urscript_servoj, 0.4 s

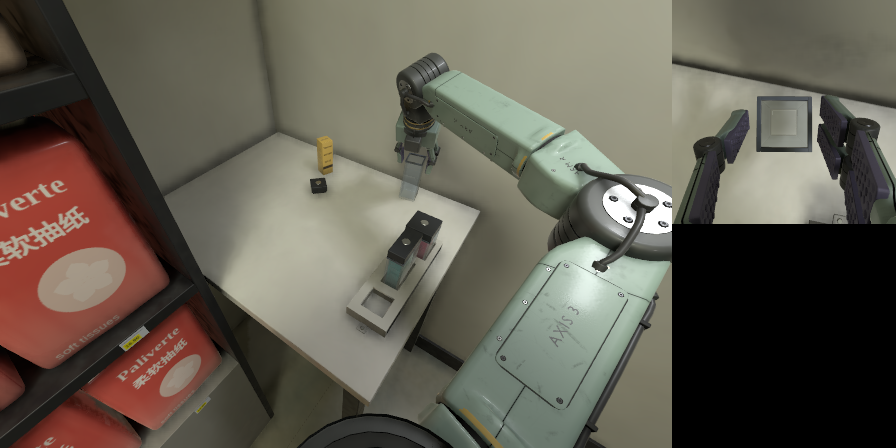R joints 36 104 -88 81 -98 78 54, 910 42 115, 44 -5 -90, -11 -99 0, 61. Torso joints 618. Base. Head 18 45. Camera 234 26 531, 68 22 -70, 31 -95 0
servoj([0.6333, 1.8111, -1.5367, 1.4200, -1.7023, 1.3648, 0.9383])
rq_move(126)
set_torso([0.618])
set_base([0.000, 0.000, 0.0000])
set_head([0.3176, 0.7774])

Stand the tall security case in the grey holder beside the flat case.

rq_move(173)
set_head([0.3185, 0.7761])
